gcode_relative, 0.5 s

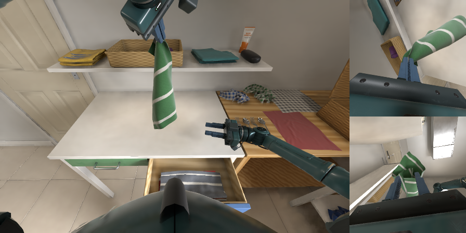R 480 -149 986, 21 98 -2, -98 21 -6, 36. L 513 40 1332, 72 -10 -68, -51 58 -63, 2. Base. Head 0 43. Camera 112 0 1403, 73 0 -68, 0 -100 0

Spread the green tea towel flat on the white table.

T1 G91 G1 X-12.3 Y43.6 Z-3.4 A11.5 B-2.4 C-7.4 S35.8
T2 G91 G1 X13.2 Y-4.9 Z39.2 A-0.2 B-1.7 C13.2 S0.1
